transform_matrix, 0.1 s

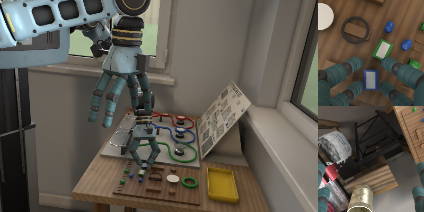R 535 -68 334, 0 0 -100, 0 100 0, 112, tips 19 -66 131, 19 66 131, -19 66 131, -19 -66 131. L 402 233 28, 31 -27 -91, -66 -75 0, 22, tips 19 20 130, 19 -18 130, -19 -18 130, -19 20 131. Base. Camera 868 -474 522, -49 81 -31, 83 54 9
right matrix: -1.000 0.000 -0.002 0.535 0.000 1.000 -0.002 -0.068 0.002 -0.002 -1.000 0.334; gripper: 0.112; thumb: 0.019 -0.066 0.131; index: 0.019 0.066 0.131; middle: -0.019 0.066 0.131; ring: -0.019 -0.066 0.131
left matrix: 0.683 -0.662 0.308 0.402 -0.603 -0.749 -0.273 0.233 0.412 0.001 -0.911 0.028; gripper: 0.022; thumb: 0.019 0.020 0.130; index: 0.019 -0.018 0.130; middle: -0.019 -0.018 0.130; ring: -0.019 0.020 0.131
base: 0.000 0.000 0.000

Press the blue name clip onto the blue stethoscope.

right matrix: -1.000 0.000 -0.001 0.535 0.000 1.000 -0.002 -0.069 0.001 -0.002 -1.000 0.334
left matrix: 0.684 -0.662 0.307 0.401 -0.603 -0.749 -0.273 0.234 0.411 0.002 -0.912 0.028; gripper: 0.027; thumb: 0.019 0.022 0.131; index: 0.019 -0.022 0.131; middle: -0.019 -0.021 0.131; ring: -0.019 0.021 0.132
